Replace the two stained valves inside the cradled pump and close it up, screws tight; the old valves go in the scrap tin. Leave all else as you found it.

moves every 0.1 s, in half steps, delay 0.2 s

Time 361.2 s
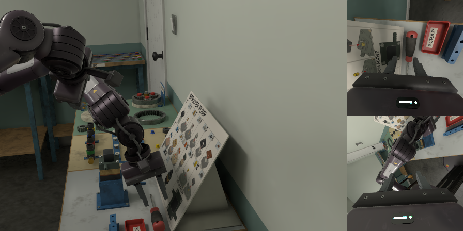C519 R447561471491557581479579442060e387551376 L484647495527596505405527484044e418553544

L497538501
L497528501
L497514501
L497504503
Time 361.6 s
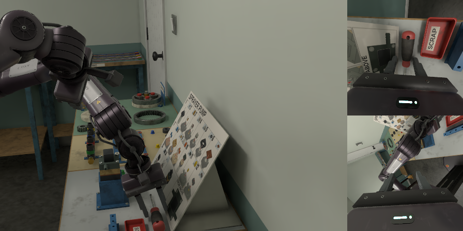C519 R447561471491557581478579442060e387551376 L484656495527596505405527485044e420559544

hold
hold
L497498501
hold
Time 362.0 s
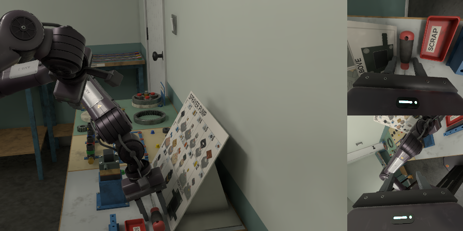C519 R447561471491557581479579442060e387552376 L484658495527596504405527485044e420560544

hold
L497498501501500498460
L497498501501500498460
L497498503498500499460
hold
L497498501500500500467
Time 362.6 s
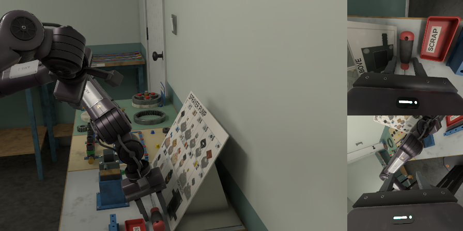C519 R447561471491557581479579442060e387552376 L484658495528596505405528485044e420560544

hold
L497484501
L497460503
L494428504497500501500
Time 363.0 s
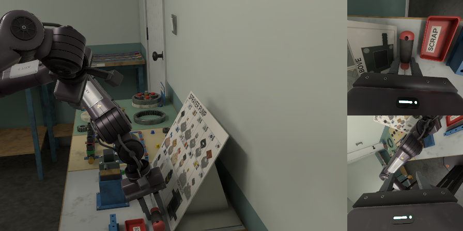C519 R447561471491557581479579442060e387552376 L484658495528596504405528485028e420560544

L489402507496500501500
L476390515491502503500e478438541
L458394526486504506500
L442402536479504508500
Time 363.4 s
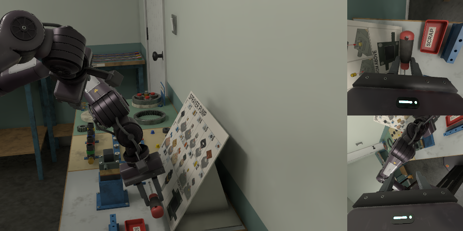C519 R447561471491557581478579442060e387552376 L483644495527596503405527484028e418553548

R497498503 L430414542474506510500
R495506515 L422420546469506511500
R493518534 L420424548469506511500e444492623
R492534558 L419424550469508513500e436500614
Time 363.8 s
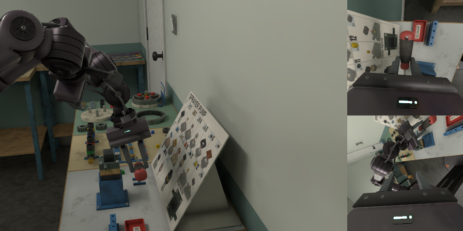C519 R447561471491557582479579442060e387552376 L472623502522597487403520484028e411542570

R489548580 L420424548469508513500
R487554586 L425428545469506511500
R489550580501500498500 L433434539472506508500
R489538566e529490520 L444448530479506508500
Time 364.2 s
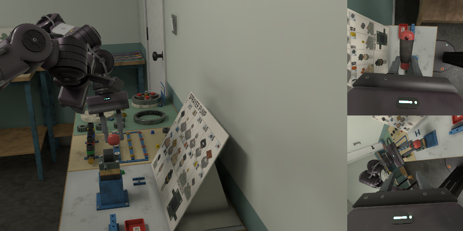C519 R446568483491557581479579442060e391553377 L455606512513592464401509486028e397542596

R492526546 L459464523486504506500
R494516525 L475478511491502503500
L491490503
hold
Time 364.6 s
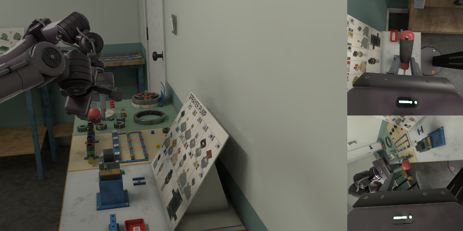C519 R444577497491558581479579442060e397551381 L443595520507586449401502488028e385546610

hold
R498498499
hold
hold
